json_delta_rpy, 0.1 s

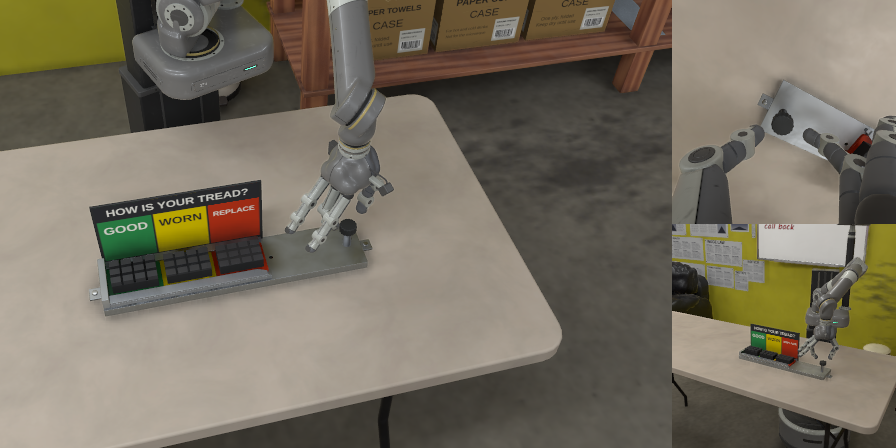R 646 36 113, 0 0 -100, 10 -100 0, 52, tips 0 -39 176, 30 122 160, 0 36 178, -30 125 157. Base. Camera 1528 -684 1301, -54 42 -73, 57 82 5

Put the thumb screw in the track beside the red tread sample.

{"arm": {"position": {"x": 0.4, "y": 0.3, "z": -6.2}, "rotation": {"roll": 0.0, "pitch": 0.0, "yaw": 0.3}, "grip": 0.32, "thumb": {"thumb_x": 0.0, "thumb_y": 2.5, "thumb_z": -0.5}, "index": {"index_x": 0.0, "index_y": -1.8, "index_z": 1.7}, "middle": {"middle_x": 0.0, "middle_y": -4.4, "middle_z": -0.6}, "ring": {"ring_x": 0.0, "ring_y": -2.2, "ring_z": 1.3}}}
